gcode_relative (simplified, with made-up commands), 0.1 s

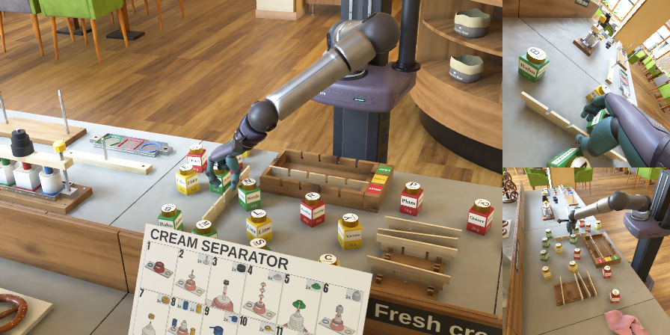R 582 -118 63, 0 0 -100, 13 -99 0, 32, tips 15 23 124, 24 70 125, 6 70 125, -10 40 66, -21 39 60. Base. Camera 1737 701 881, -74 -47 -48, -51 86 -5

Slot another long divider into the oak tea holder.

G91 G1 X-0.2 Y-0.1 Z-0.4 A0.0 B0.0 C0.0 S32.6
